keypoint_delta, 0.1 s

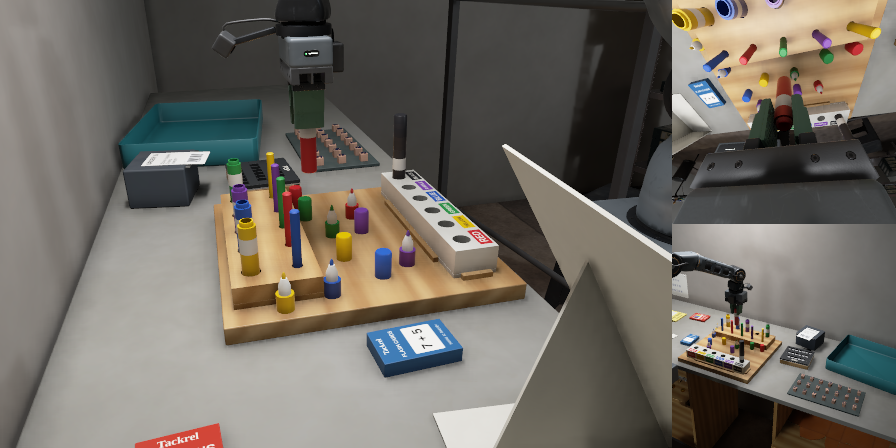R -42 173 720, -1 100 0, -23 0 97, 21. Base. Camera 386, -1 42 91, 100 2 0

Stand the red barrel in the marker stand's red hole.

R550510482497499520507499479 B500500500
